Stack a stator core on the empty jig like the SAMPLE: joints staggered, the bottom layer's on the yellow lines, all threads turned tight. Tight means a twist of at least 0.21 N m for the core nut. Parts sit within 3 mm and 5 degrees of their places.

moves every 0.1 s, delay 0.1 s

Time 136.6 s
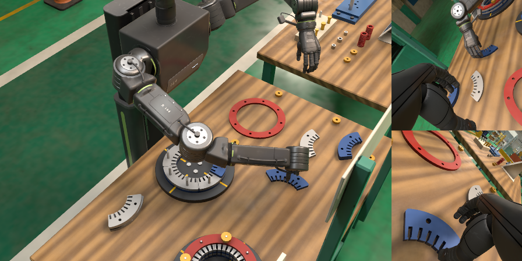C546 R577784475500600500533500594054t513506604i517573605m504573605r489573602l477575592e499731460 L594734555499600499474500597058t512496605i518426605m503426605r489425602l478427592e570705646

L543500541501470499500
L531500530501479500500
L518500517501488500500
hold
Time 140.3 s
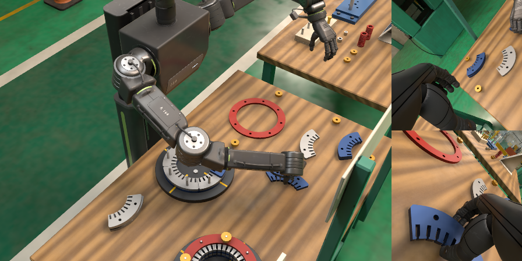C546 R576790475500600500540500592043t513511605i517566606m503566606r489563602l477572592e497735459 L609734568500600500442500581058t512496605i518426605m503426605r489425602l478427592e564709652

Rt502528493i500486497m500493498r500497499l500498500
R497496500500502500500t502528492i500484497m501491498
R496489499500506500500l500499500
R493476497500513500500t501527493
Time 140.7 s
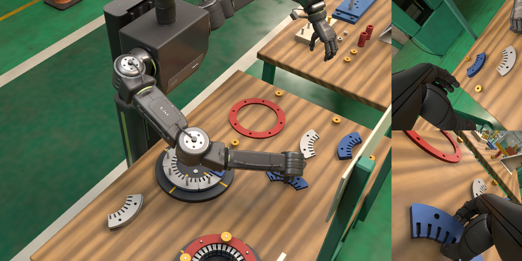C546 R576790475500600500540500592039t513514604i518566605m503566605r489564602l477571592e496735459 L609734568500600500442500581058t512496605i518426605m503426605r489425602l478427592e564709652

R489460496500521499500m500491498
R484449494500530499500e464474466
R480443493500537499500e458467465
R478449493501541500500e459467470
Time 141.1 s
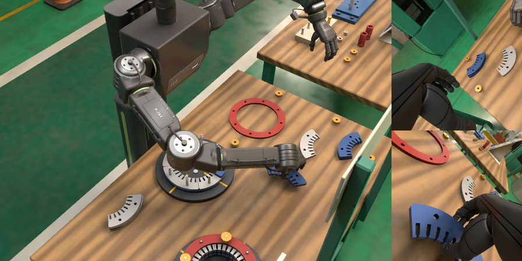C546 R574781474500600499558500582039t513514605i518566605m504565605r489564602l477570592e488731451 L609734568500600500442500581058t512496605i518426605m503426605r489425602l478427592e564709653

R478461493501543500500e461470476
R478476493502544500500e466476482
R478487492501544500500
R479494492501544499500
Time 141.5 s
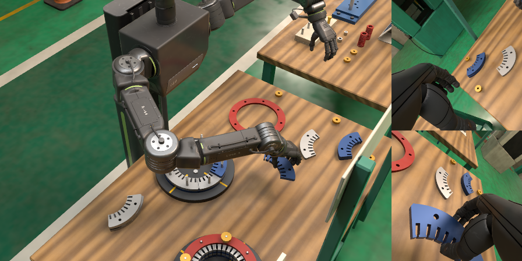C546 R567767471500600499588500547039t513514605i518566605m503565605r489563602l477570592e475721442 L609734568500600500442500581058t512496605i518426605m503426605r489425602l478427592e564709653

R479497492501544499500
R479498492501545499500
R479498492501545500500
R479498491501545500500
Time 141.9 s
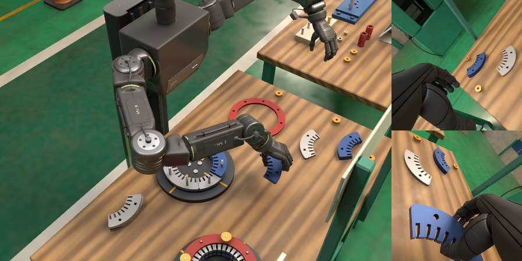C546 R560766469500600499600500500039t513514605i518566605m503565605r489563602l477570592e467718439 L609734568500600500442500581058t512496605i518426605m503426605r489425602l478427592e564710652

R479498491500545500500e502496500
R479498491500545500500t500527492i499484497r501497500l500499500e510483502
R479498492500545500500e513472504
R480498492500543500500e520461507
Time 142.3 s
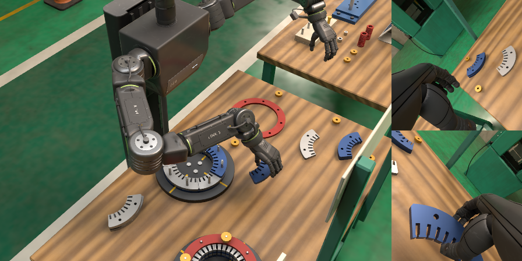C546 R555766466500600500590500457039t513514605i518566605m503565605r489563602l477570592e467717439 L609734568500600500442500581058t512496605i518426605m503426605r489425602l478427592e564710652

R482498492500540500500e523450511
R484498493500533500500e523449514
R487498494500525501500e518458513
R491498495499517501500e513472510
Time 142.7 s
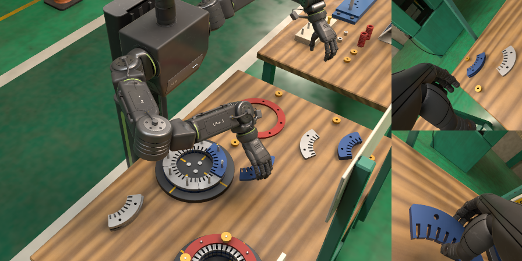C546 R549767464501600500562500421039t513514605i517566605m503566605r490564602l477569592e472703441 L609734568500600500442500581058t512496605i518426605m503426605r489425602l478427592e564710652

Re508486506
hold
hold
hold
